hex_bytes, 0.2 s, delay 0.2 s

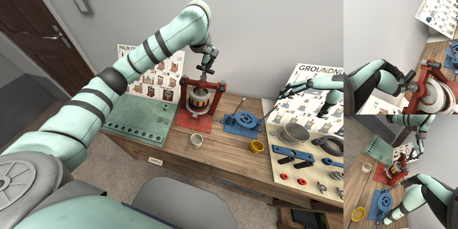R 361 275 215, 0 100 0, -67 0 74, 81, tips 13 -10 103, 18 89 104, 3 90 105. L 125 282 424, 0 100 3, -69 2 -73, 10, tips 15 -27 104, 18 -50 106, 4 -49 106. Base. Head 18 46. Camera 568, -4 82 58, 100 5 0

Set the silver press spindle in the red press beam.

80080080080080080000080080080080080080080080080080280580180D806AD2FFF800800800800800800800800800800800800800800
